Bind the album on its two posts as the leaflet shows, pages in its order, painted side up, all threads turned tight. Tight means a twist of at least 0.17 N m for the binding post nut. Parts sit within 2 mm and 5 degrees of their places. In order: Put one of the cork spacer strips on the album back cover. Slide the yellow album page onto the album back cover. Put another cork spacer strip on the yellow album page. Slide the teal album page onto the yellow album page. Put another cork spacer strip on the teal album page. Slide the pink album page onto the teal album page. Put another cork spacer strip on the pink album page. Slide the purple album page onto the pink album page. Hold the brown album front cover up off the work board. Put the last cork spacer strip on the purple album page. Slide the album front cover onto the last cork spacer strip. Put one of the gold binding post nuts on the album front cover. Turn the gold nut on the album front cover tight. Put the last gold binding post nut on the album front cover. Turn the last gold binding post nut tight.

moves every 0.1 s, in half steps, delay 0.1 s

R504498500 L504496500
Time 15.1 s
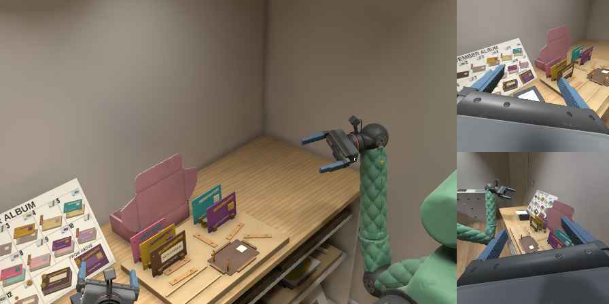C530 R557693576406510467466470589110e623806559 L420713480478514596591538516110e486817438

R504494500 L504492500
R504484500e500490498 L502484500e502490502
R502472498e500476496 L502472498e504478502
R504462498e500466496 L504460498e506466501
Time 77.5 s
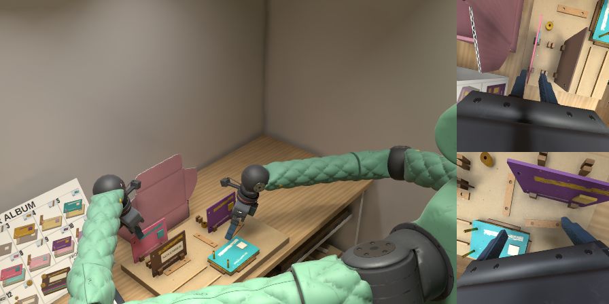C530 R497763580468594511531500595110e639715600 L424744551520594528573504432026e434689410

R507500523500526500500
R506500517500518500500
R505500510500512500500
hold
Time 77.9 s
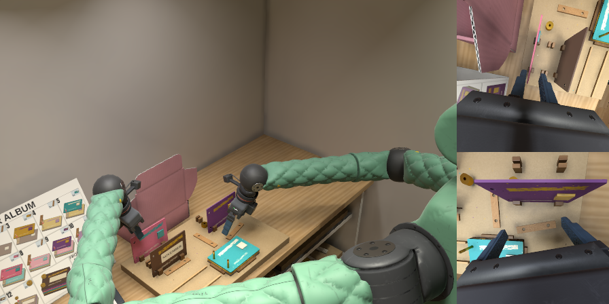C530 R498763585470594517550500587110e639716599 L424744551520594528573504432026e434689410

hold
hold
R504508500502502502500
R504520502502504502500
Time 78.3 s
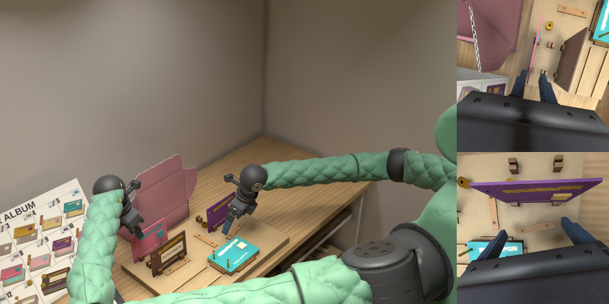C530 R498764586471594518552500586110e639717599 L424744551520594528573504432026e434689410

R504524502500504500500
R504522502500504500500
R504518502
R502514500
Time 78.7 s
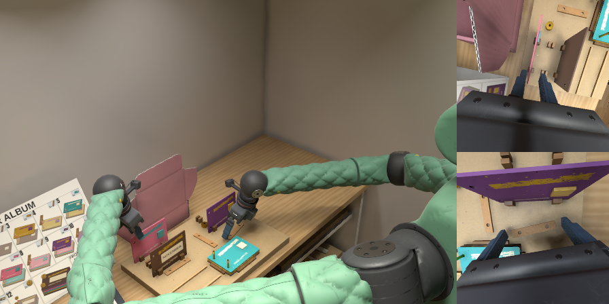C530 R499770586471594519554499584110e639719598 L424744551520594528573504432026e434689410

hold
hold
R504498500
hold
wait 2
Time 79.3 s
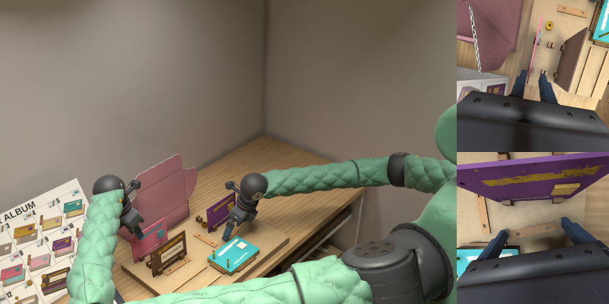C530 R499771586471594519554499584110e639720598 L424744551520594528573504432026e434689410

hold
R502496498500500500460
R502496498500500500460
R502496500500500500460
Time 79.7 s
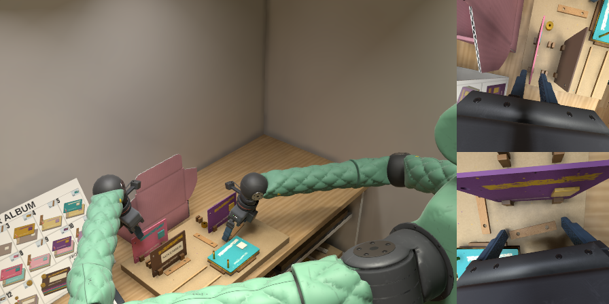C530 R499771586471594519554499584110e639720598 L424744551520594528573504432026e434689410

R502498500500500500460
R502498500500500500490
R504496498500500500490
R504496500500500500490
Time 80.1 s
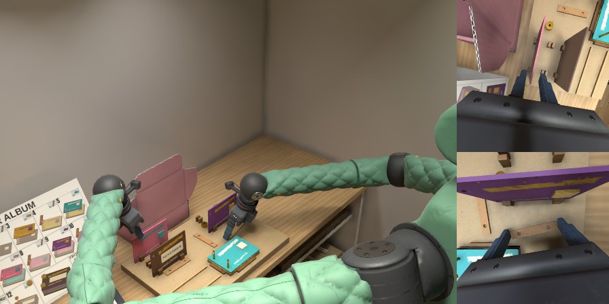C530 R499771586471594519554499584095e639720598 L424744551520594528573504432026e434689410

hold
hold
hold
hold
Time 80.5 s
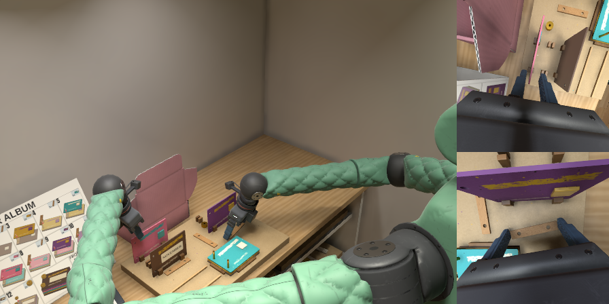C530 R499771586471594519554499584095e639720598 L424744551520594528573504432026e434689410

hold
R502484498
R502468496500498502500
R501456490500492502500
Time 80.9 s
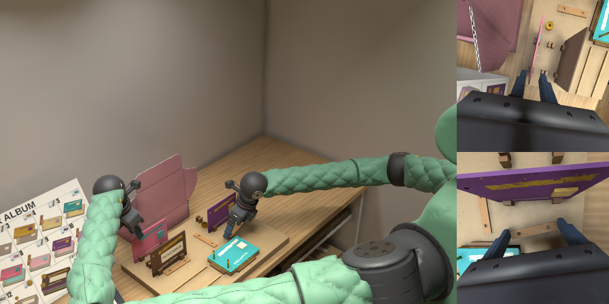C530 R499769586471594519554500584095e639720598 L424744551520594528573504432026e434689410

R498452484500486500500
R495458476500478500500
R495472470500470500500
R494482464500466500500
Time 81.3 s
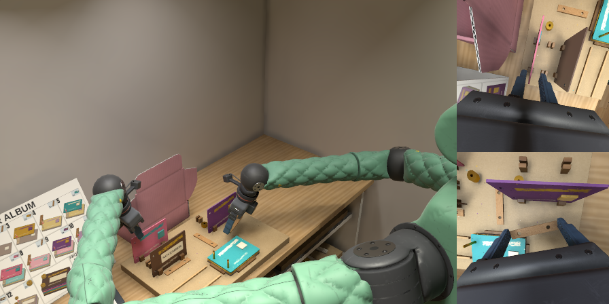C530 R498761582469594515542499591095e639716600 L424744551520594528573504432026e434689410

R494486462500464500500
R494492462500464500500
R494494462498464500500
R494494460498466500500
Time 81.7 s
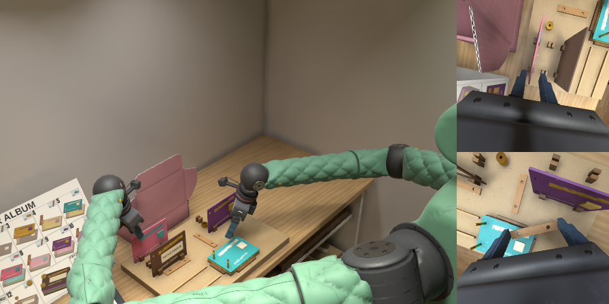C530 R496759573466594505513500599095e637713600 L424744551520594528573504432026e434689410

R494494460500464500500
R494494460500464500500
R494494462500464500500
R496494462500464500500
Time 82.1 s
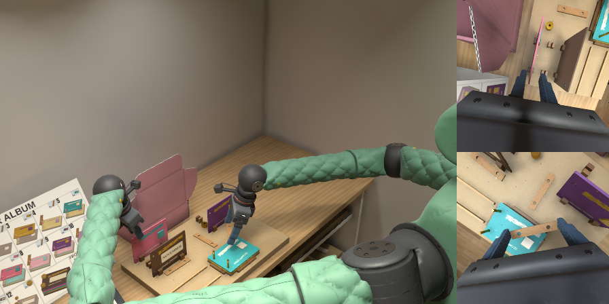C530 R494758566466594497489500599095e635712600 L424744551520594528573504432026e434689410

R496494462500464500500
R496494462500464500500
R496494462500464500500
R496494462498464500500
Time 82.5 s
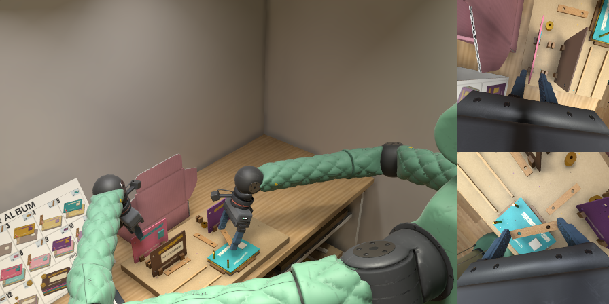C530 R493758558468594488463499593095e632711599 L424744551520594528573504432026e434689410

R496494460498464500500
R496494464500466502500
R496494466500468502500
R499494470500472500500
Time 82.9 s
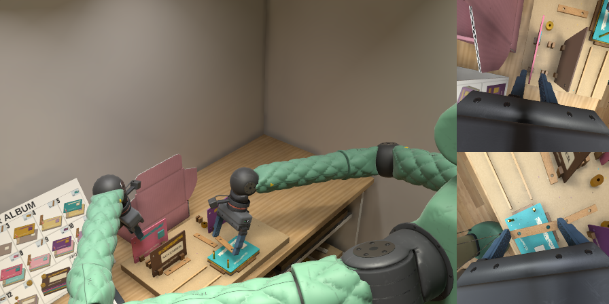C530 R491757550472594479439499579095e628710598 L424744551520594528573504432026e434689410

R499496476500478500500
R500496484500484500500
R501496488500490500500
R501496494500494500500
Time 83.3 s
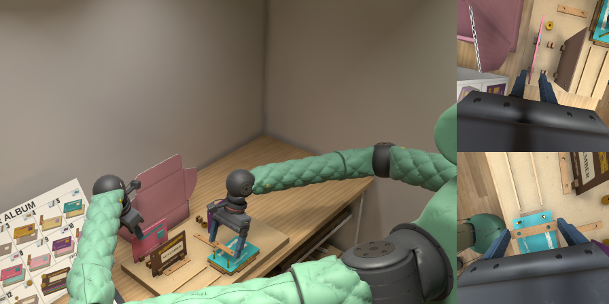C530 R490757545476594475428500569095e625710597 L424744551520594528573504432026e434689410

hold
R504496498
hold
hold
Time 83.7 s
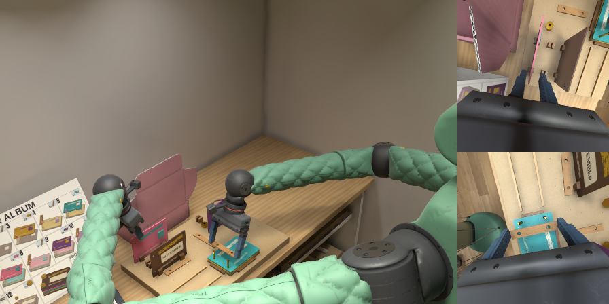C530 R490757545476594475426500568095e624710597 L424744551520594528573504432026e434689410

hold
R495498492500502500500 L504504500
R488500485 L504512502
R488502483502502500500 L502520502
R491502487 L502526500e500508520
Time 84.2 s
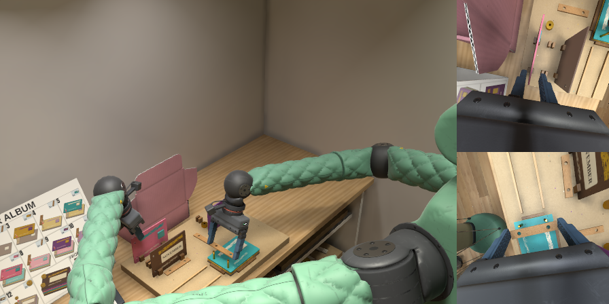C530 R489757543476594475427500568095e622710596 L424746551520594528573504432026e434690410

R495500492502502500500 L504522500e500506518
R500502496500502500500 L504512500e502512516
R504506498 L504504500
R504510500
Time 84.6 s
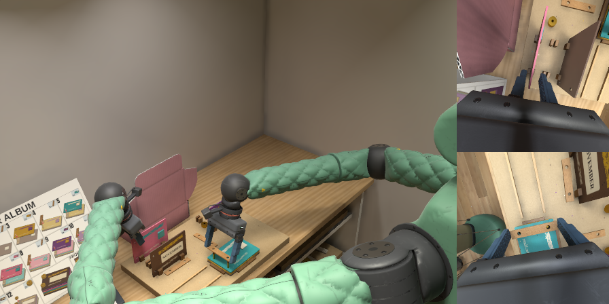C530 R487759541476594476428500570095e620711595 L424752551520594528573504432026e434691410

R502512500
R502512498
R502512498
R502508500
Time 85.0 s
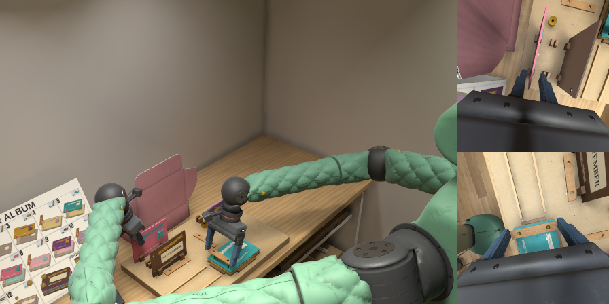C530 R487762541476594476428500569095e620712594 L424752551520594528573504432026e434691410

R502502500
hold
R504498498
hold
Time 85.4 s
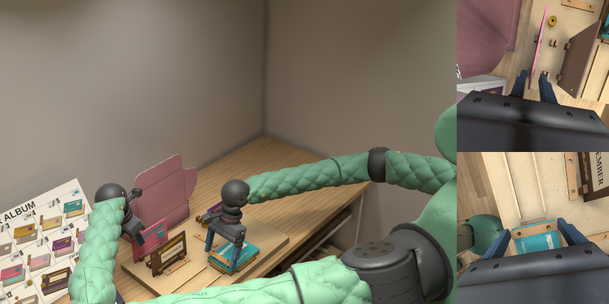C530 R487763541476594476428500569095e620713594 L424752551520594528573504432026e434691410

hold
R502496500
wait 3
R504506500
R504514500
R502514498 L502496500
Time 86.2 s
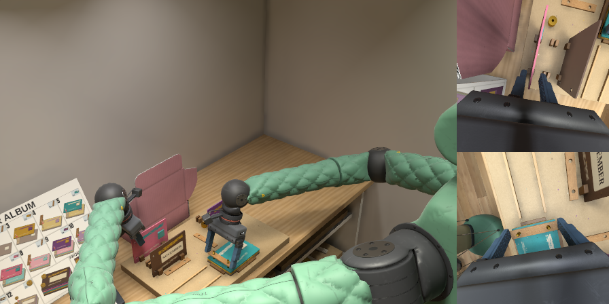C530 R487764541476594476428500569095e621713594 L424752551520594528573504432026e434691410

R502508498
hold
hold
hold
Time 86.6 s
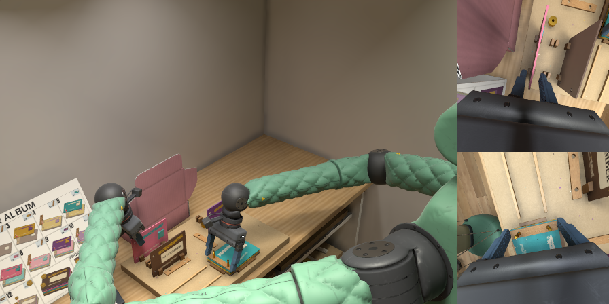C530 R487767541476594476428500569095e621714594 L424752551520594528573504432026e434691411

R504496500500500500514 L502494498500500502474
hold
hold
hold
hold
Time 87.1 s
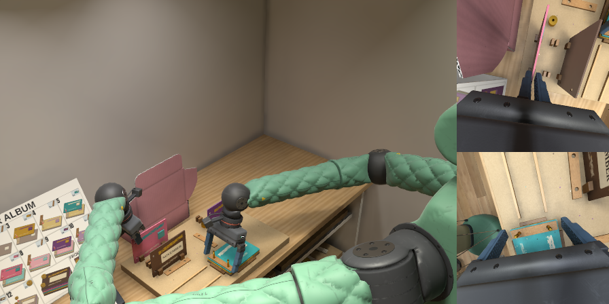C530 R487766541476594476428500569109e621714594 L424751551520594528573505432003e434691410

hold
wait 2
R504484502502500504500 L504482500
R506468503507500505500 L504464500
R513456511511498511500 L502438500
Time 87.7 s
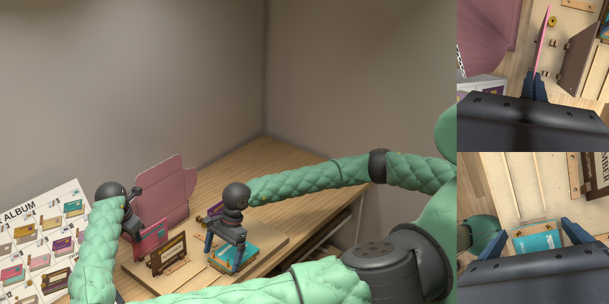C530 R487765542475594477428498569109e621714594 L424749551520594528573505432002e434690410

R518450516516498518500 L504420500
R523442524521500524500 L510406499500500498500
R525434525525500525500 L520406500495500494500
R527432527527498527500 L534420502491500489500
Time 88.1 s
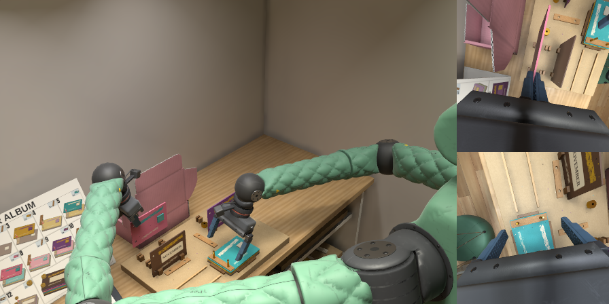C530 R492752547459591492430475567109e630706600 L426730551521594527573503432002e433685411

R525432525527498527500 L549444505486500485500
R525432527525498527500 L565464507482500480500
R525434523523498526500 L579484507477500476500
R522444520520500522500 L587498507475500475500e503512562
